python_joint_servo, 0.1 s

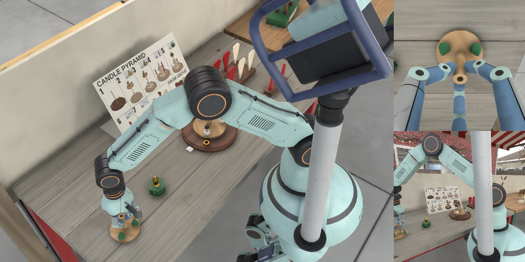R joints -31 40 88 -5 45 -6, 467 294 76, 0 0 -100, 76 65 0, 15, tips 0 -13 146, 13 8 146, -15 9 146. Torso joints 285. Base. Camera 37 782 1149, 23 -63 -74, -94 -33 -1
arm.servo_j([-0.546, 0.701, 1.539, -0.091, 0.791, -0.096])
arm.gripper.move(0.015)
arm.move_thumb(0.000, -0.013, 0.146)
arm.move_index(0.013, 0.008, 0.146)
arm.move_middle(-0.015, 0.009, 0.146)
torso.move(0.285)
base.move(0.000, 0.000, 0.000)

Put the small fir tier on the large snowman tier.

arm.servo_j([-0.539, 0.655, 1.560, -0.088, 0.815, -0.107])
arm.gripper.move(0.000)
arm.move_thumb(0.000, -0.006, 0.143)
arm.move_index(0.004, 0.002, 0.142)
arm.move_middle(-0.006, 0.004, 0.141)
